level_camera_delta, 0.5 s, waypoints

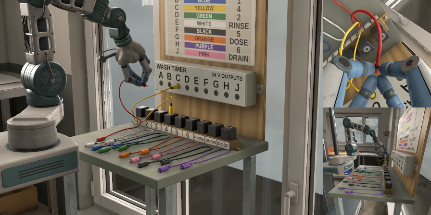R -77 343 1907, 34 88 34, 58 -48 65, 9, tips 0 -18 155, 18 0 155, 0 9 152, -10 0 153. Base. Camera 523, -1 23 97, 100 2 0

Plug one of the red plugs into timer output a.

R526508540492448444491t500510495i484500491m500489494r511500494 B500500500
